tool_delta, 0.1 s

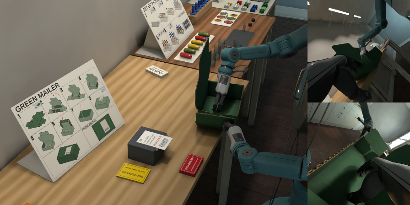R 284 1045 1550, -14 99 4, -32 -1 -95, 63, tips 14 8 124, 21 88 125, 4 85 125. L 291 1030 1284, -14 74 65, 15 67 -73, 68, tips 15 -6 125, 22 -88 125, 4 -88 125. Base. Camera 1912, 0 55 83, 100 0 0

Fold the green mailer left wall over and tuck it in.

R502497507502501500484t502502500i501490501m500500500 L500499501500500500501t500499500i500500500m500500500 B500500500
